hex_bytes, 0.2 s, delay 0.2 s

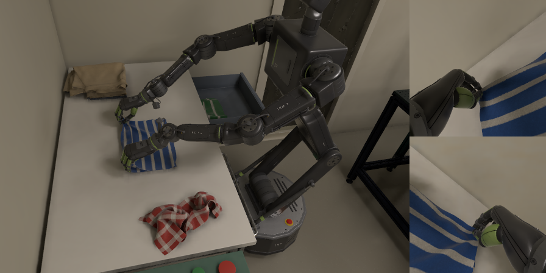R -309 921 1113, -33 94 -9, -90 -34 -26, 0, tips 18 46 121, 22 59 125, 5 57 125, -13 52 122, -28 54 109. L -237 921 850, -32 94 -9, 91 33 26, 0, tips 19 -51 120, 22 -62 127, 4 -48 121, -13 -51 122, -28 -53 110. Base. Camera 1759, 4 66 75, 100 -6 0

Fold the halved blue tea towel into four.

801805812800800800FFF8008008008008008008008008008008008008008008008027FE80E800800800FFF800800800800800800800800800800800800800800800800800800
